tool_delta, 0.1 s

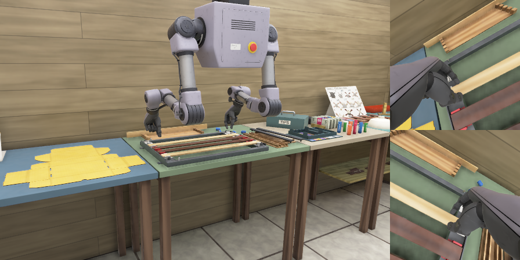R 215 374 1742, -4 95 -30, -45 25 86, 9, tips 15 30 125, 22 64 126, 5 44 74, -11 40 66, -27 37 59. L -195 374 1528, 27 95 -14, 45 -25 -86, 10, tips 15 -29 124, 22 -64 126, 5 -43 74, -11 -40 66, -27 -37 59. Base. Camera 462, 0 22 98, 100 0 0

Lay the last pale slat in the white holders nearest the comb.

R509553480493500499495t500503499i499495499m500500500r500500500l500500500 L499448480507500501496t500497500i500504500m500500500r500500500l500500499 B500500500
